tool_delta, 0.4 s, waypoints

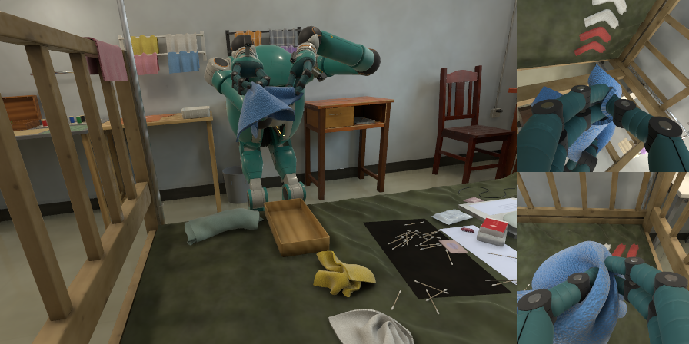R -18 36 774, 11 49 -86, -98 -8 -17, 1, tips 0 -8 142, 12 10 145, -12 10 147. L 100 56 820, -29 63 -73, 49 -56 -67, 0, tips 0 8 146, 12 -2 146, -12 -2 147. Base. Camera 597, -2 32 95, 100 6 0

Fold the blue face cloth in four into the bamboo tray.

R487503508502500503499t500514493i500489495m500483492 L499502506496520519500t500470480i500522487m500525485
